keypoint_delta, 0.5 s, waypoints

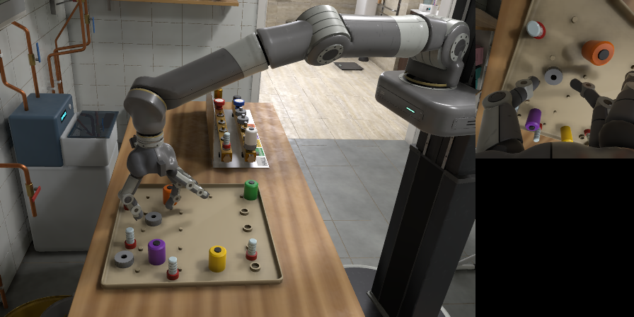R -168 626 899, 2 100 1, 83 -2 55, 60, tips 0 -43 175, 30 125 157, 0 41 178, -30 125 157. Base. Camera 677, 3 47 88, 100 -6 0

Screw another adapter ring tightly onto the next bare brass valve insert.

R498510501508500505491500494t500505500m500495500r500500500 B500500500
